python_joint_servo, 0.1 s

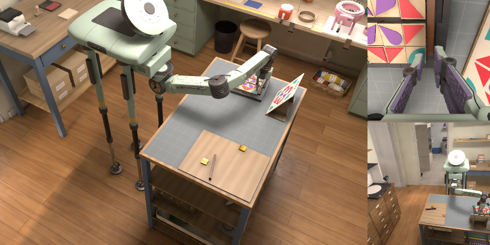R joints 5 110 -88 78 -73 101 -22, 694 320 63, 1 -10 -99, 99 11 0, 18. Torso joints 579. Base. Camera 1055 -1203 1455, -32 57 -75, 86 51 2
arm.servo_j([0.080, 1.915, -1.538, 1.363, -1.275, 1.765, -0.379])
arm.gripper.move(0.018)
torso.move(0.579)
base.move(0.000, 0.000, 0.000)

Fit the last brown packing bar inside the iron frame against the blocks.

arm.servo_j([0.216, 1.930, -1.489, 1.472, -1.252, 1.767, -0.413])
